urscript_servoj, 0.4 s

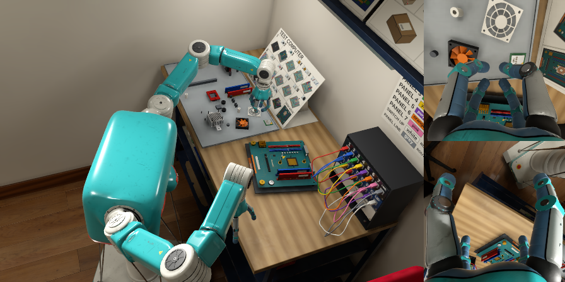R joints 123 66 -82 114 -55 92 149, 367 -177 242, 0 -1 -100, -24 97 0, 126, tips 0 -73 123, 72 0 123, 0 72 123, -72 0 123. L joints 87 92 -81 88 -75 86 79, 463 514 98, 0 0 -100, 43 90 0, 25, tips 0 19 123, 19 0 124, 0 -20 124, -19 0 123. Torso joints 315. Base. Camera 312 -854 1326, -2 68 -73, 99 9 5
servoj([2.1495, 1.1584, -1.4272, 1.9813, -0.9565, 1.6131, 2.6083]) # right
rq_move(0) # right
set_thumb([0.000, -0.073, 0.123]) # right
set_index([0.072, 0.000, 0.123]) # right
set_middle([0.000, 0.072, 0.123]) # right
set_ring([-0.072, 0.000, 0.123]) # right
servoj([1.5127, 1.6061, -1.4200, 1.5375, -1.3146, 1.5096, 1.3746]) # left
rq_move(204) # left
set_thumb([0.000, 0.019, 0.123]) # left
set_index([0.019, 0.000, 0.124]) # left
set_middle([0.000, -0.020, 0.124]) # left
set_ring([-0.019, 0.000, 0.123]) # left
set_torso([0.315])
set_base([0.000, 0.000, 0.0000])

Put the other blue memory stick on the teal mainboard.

servoj([1.4042, 1.7616, -1.4288, 1.4345, -1.2855, 1.4692, 1.1441]) # left
